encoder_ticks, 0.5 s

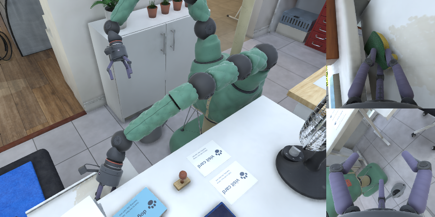R joints 18 15 21 95 38 52 62, 535 -190 841, 21 71 -67, 96 -30 -1, 102. L joints -1 83 -2 40 91 -36 59, 895 221 683, 70 39 -60, 16 -90 -40, 25. Torso joints 40. Camera 894 598 1462, -43 -57 -70, -80 60 0
2258,2214,2286,3129,2477,2637,2755,102,2037,2987,2031,2502,3086,1641,2718,25,40

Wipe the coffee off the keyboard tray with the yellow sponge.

2258,2214,2286,3129,2477,2638,2755,102,2036,2978,2028,2519,3078,1707,2678,21,40
